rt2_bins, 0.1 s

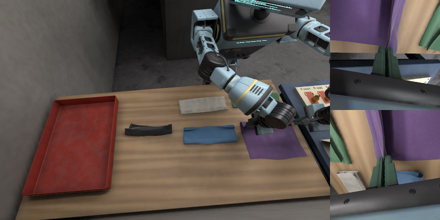R 591 -104 902, -29 0 -96, 96 1 -29, 3. L 602 123 903, -29 -1 -96, -96 5 29, 3. Base. Camera 878 -507 1597, -51 1 -86, 8 100 -4

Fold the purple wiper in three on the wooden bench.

0 132 128 124 130 132 128 245 132 128 124 127 132 128 245 128 128 128
